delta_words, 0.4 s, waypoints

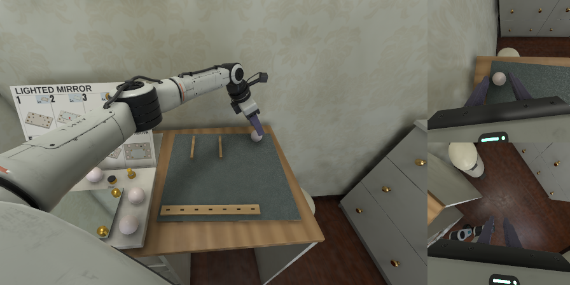R 470 424 8, 0 100 0, 69 0 -72, 27. L 172 449 552, 47 88 11, 25 -1 -97, 58. Base. Head 26 44. Camera 1347, 0 70 72, 100 0 0

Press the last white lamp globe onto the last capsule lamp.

R right 0 L down 13 away 1 tipaway 0 B500500500 E500500
